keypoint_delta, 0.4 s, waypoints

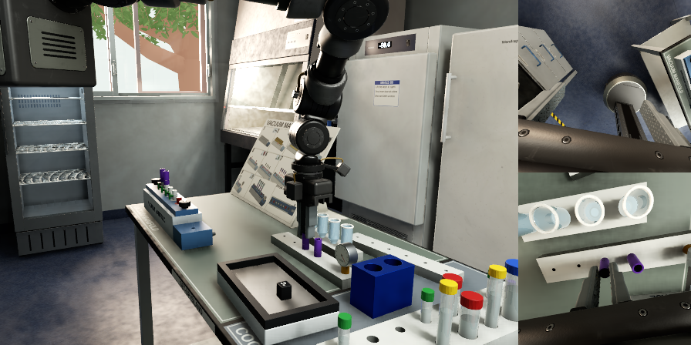R 104 300 848, 0 100 0, 52 0 -86, 15. L -721 -90 1264, 0 100 0, 96 0 -29, 110. Base. Camera 362, 0 20 98, 100 0 0

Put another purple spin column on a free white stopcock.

R500489500504500494497500506 L500500500 B500500500
